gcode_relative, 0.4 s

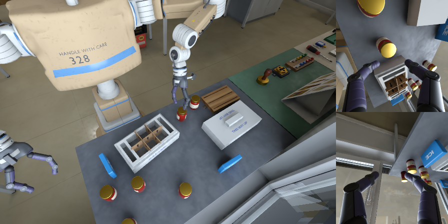R 439 -328 174, 55 15 -82, -26 96 0, 60, tips 0 -39 146, 0 38 146. L 369 264 121, 39 -17 -90, 92 5 39, 58, tips 0 38 146, 0 -37 146. Base. Camera 750 -44 741, -49 31 -82, 51 86 2

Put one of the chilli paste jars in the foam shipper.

T1 G91 G1 X0.0 Y0.3 Z0.1 A0.0 B0.0 C0.0 S60.1
T2 G91 G1 X-6.4 Y37.3 Z0.7 A-8.9 B3.5 C13.5 S58.9
